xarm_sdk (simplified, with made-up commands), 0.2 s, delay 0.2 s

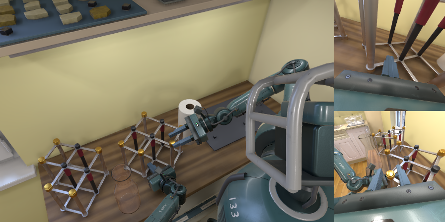R 409 -201 199, 64 68 -37, 75 -65 10, 39. L 494 -144 26, 88 -39 -29, -40 -92 0, 0. Base. Camera 123 308 906, 38 -62 -69, -85 -52 -1
right.set_servo_cartesian([409.3, -200.5, 199.4, 164.8, -67.3, 63.2])
right.set_gripper_position(300)
left.set_servo_cartesian([494.1, -144.0, 25.9, 179.1, -73.2, -22.9])
left.set_gripper_position(0)
base.move(0.0, 0.0, 0.0)

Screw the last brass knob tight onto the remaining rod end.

right.set_servo_cartesian([404.3, -205.0, 237.0, 133.1, -51.9, 102.9])
left.set_servo_cartesian([493.6, -141.6, 17.1, 179.4, -71.7, -23.0])
